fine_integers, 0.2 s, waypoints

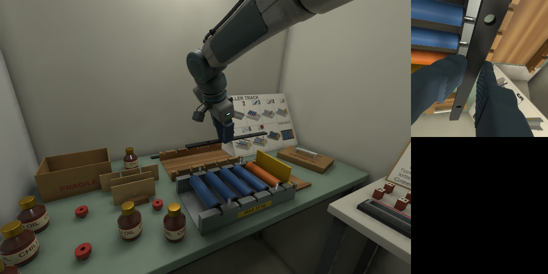R 585 -106 175, 23 -41 -88, 97 -2 26, 17. Base. Camera 117 223 377, 82 -46 -34, -48 -88 3
58546,-10624,17469,19541,18133,-1521,1663,0,0,0

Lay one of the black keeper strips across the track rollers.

60053,-7926,10664,19448,18249,-1431,1159,1,0,0
